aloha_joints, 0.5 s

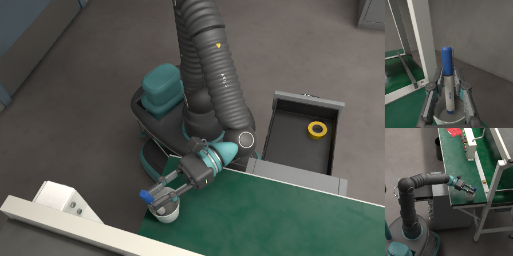R joints 29 -3 127 -101 75 -54, 334 -400 333, -17 -98 0, -98 17 -1, 19. Torso joints 155. Camera 651 -515 1014, -46 36 -81, 70 70 -9
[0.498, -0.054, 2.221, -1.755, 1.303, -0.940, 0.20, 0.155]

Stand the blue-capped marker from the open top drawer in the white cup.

[0.503, -0.041, 2.231, -1.763, 1.303, -0.916, 0.38, 0.155]
